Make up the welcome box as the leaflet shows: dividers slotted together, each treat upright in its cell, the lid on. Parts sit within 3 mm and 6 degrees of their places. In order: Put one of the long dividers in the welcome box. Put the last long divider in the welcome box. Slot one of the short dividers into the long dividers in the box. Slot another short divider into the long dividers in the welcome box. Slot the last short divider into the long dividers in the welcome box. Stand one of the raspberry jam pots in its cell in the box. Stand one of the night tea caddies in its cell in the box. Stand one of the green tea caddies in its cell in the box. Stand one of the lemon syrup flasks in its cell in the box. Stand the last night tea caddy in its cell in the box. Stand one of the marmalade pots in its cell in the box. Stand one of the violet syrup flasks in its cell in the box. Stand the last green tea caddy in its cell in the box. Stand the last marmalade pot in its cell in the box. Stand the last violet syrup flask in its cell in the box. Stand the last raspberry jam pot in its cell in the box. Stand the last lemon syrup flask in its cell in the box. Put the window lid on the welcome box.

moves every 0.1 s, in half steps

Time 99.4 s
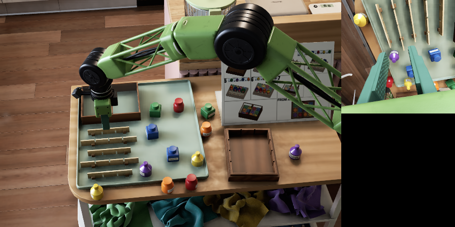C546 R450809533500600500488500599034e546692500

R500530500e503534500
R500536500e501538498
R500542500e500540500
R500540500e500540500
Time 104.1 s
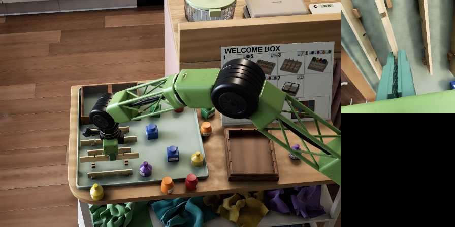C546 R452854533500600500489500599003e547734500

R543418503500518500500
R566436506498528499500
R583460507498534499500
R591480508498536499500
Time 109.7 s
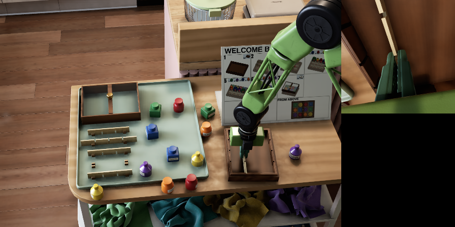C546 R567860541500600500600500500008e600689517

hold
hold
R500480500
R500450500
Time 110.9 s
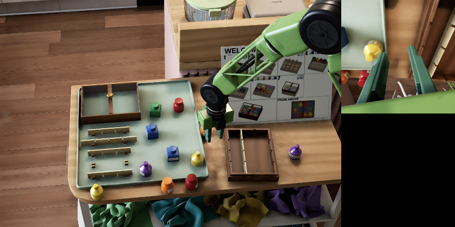C546 R537840546501600500591499541034e599685508

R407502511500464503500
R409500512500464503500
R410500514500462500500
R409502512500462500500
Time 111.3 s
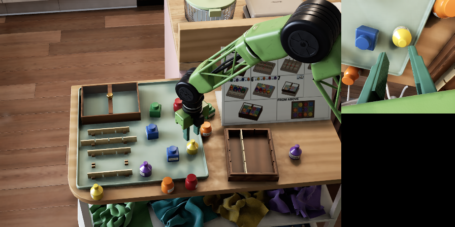C546 R520840548501600500579500562034e589693509

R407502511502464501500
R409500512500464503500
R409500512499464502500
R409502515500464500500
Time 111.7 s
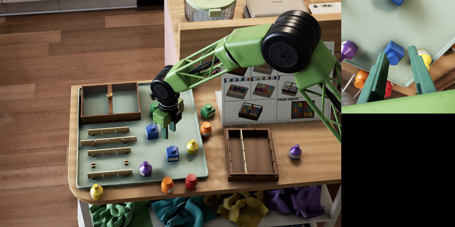C546 R498840551501600499556500583034e578702510

R409500512502464501500
R409502512502464501500
R409500512500462500500
R408502514499462502500
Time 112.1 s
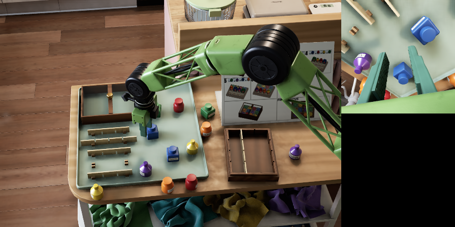C546 R480840553501600500534500594034e567714511

R409504512500464503500
R409508512502464501500
R409516512502464501500
R409528512500464500500
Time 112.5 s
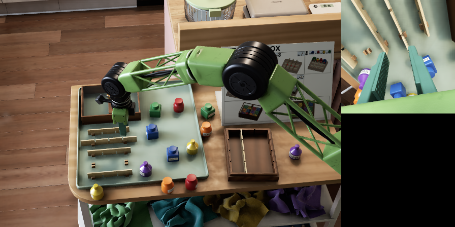C546 R458842557501600500504500600034e556729513

R423540511499468502500
R445556508500478503500
R472548506502488501500
R489524501
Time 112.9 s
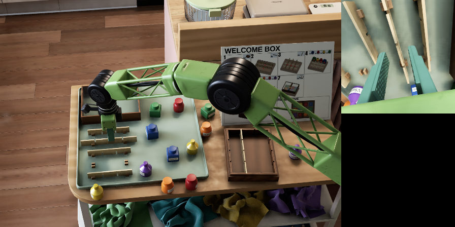C546 R448851558501600500490500599034e546745515

hold
hold
hold
hold
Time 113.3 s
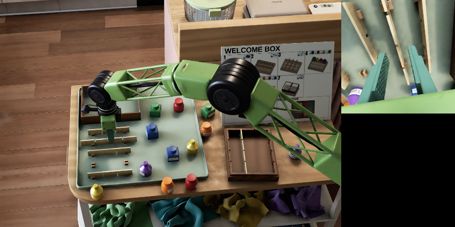C546 R448852558500600500489500599034e546745515

R500514500
R500530500
R499538502
R500532503499498502500
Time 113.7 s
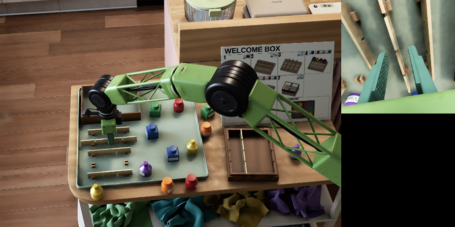C546 R448857558500600500489500599034e545748515

R502528501
R500522500
hold
R500502500
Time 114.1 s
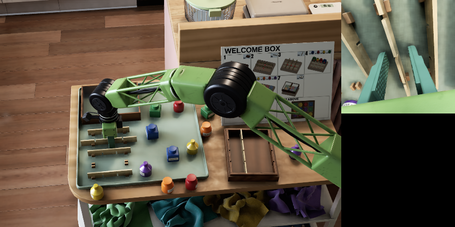C546 R448861558500600500489500599034e544750516

R502498501500500500466
hold
hold
hold
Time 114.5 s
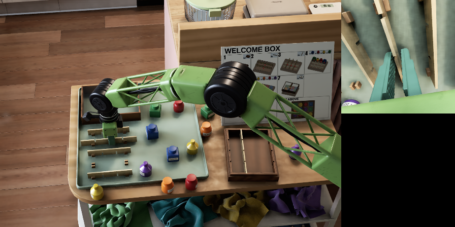C546 R448861558500600500489500599006e544750516

hold
hold
hold
hold
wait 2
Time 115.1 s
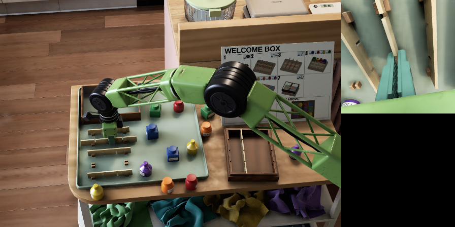C546 R448861558500600500489500599003e544750516

R500466500
R503432500500502500500
R522410497500510500500
R548418494500518500500
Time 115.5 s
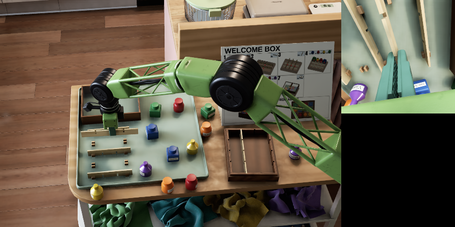C546 R451847558500600500494500600003e548742515

R576434491500526500500
R594458487501534498500
R600480487500536497500
R602490486498538499500
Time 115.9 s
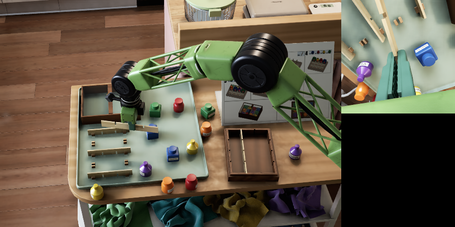C546 R471839555500600500518500598003e561722512

R604496487498538499500
R605498486498538499500
R602500486498538499500
R602500486498538499500
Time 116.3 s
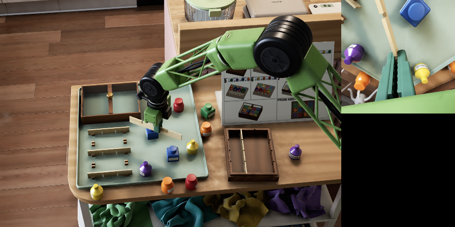C546 R493839552499600500545501589003e574707511

R602500486501536498500
R604498487501536498500
R602498486498538499500
R601500488498538499500
